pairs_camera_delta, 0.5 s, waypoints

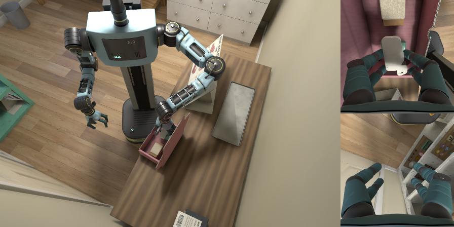R -438 67 1243, 14 56 82, 99 -15 -7, 61, tips 18 -38 131, 19 39 131, -19 38 131, -19 -39 131. L -29 88 1105, -1 46 89, -86 -46 23, 32, tips 19 18 130, 19 -31 131, -19 -28 131, -19 28 130. Base. Camera 1113, 0 -46 -89

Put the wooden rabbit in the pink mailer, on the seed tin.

R: position x=+0 y=+0 z=+0 grip=-1 thumb thumb_x=+0 thumb_y=-1 thumb_z=+0 index index_x=+0 index_y=+0 index_z=+0 middle middle_x=+0 middle_y=+0 middle_z=+0 ring ring_x=+0 ring_y=+0 ring_z=+0 | L: position x=+8 y=+29 z=+47 rotation rx=-0.1 ry=+0.0 rz=+0.0 grip=-15 thumb thumb_x=+0 thumb_y=-4 thumb_z=-1 index index_x=+0 index_y=+6 index_z=-1 middle middle_x=+0 middle_y=+3 middle_z=-1 ring ring_x=+0 ring_y=-3 ring_z=-1 | base forward=+0 left=+0 turn_left=+0.0
